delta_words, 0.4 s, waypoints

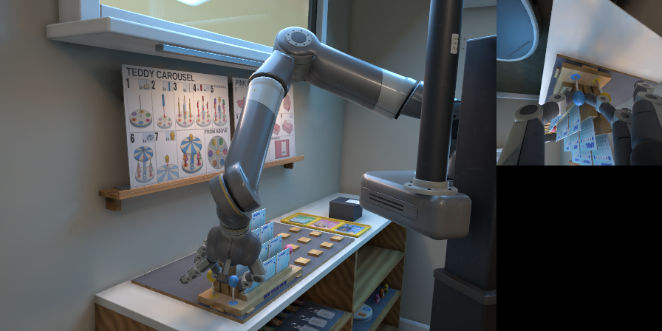R -24 393 904, -2 84 54, -97 -16 21, 18, tips 0 -23 175, 30 104 173, 0 19 177, -30 94 176. Base. Camera 478, 0 14 99, 100 -3 0

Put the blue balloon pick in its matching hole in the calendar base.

R down 1 open 8t500495500i500495502m500505500r500500500 B500500500
